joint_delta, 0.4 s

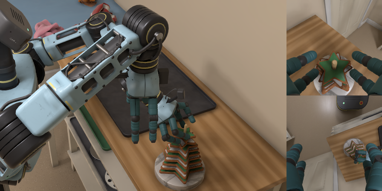R joints -17 145 50 75 140 -115 -60, 398 -259 369, 0 0 -100, 0 100 0, 112, tips 19 -66 131, 19 66 131, -19 66 131, -19 -66 131. L joints 112 9 -96 91 -112 63 -22, 558 -111 170, 68 -30 -67, -41 -91 0, 56, tips 19 36 119, 19 -36 119, -19 -36 119, -19 36 119. Torso joints 552. Base. Camera 310 -882 912, 12 78 -61, 99 -12 4

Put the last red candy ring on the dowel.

L506512504524501508509501t500500500i500499500m500499500r500501500 B500500500
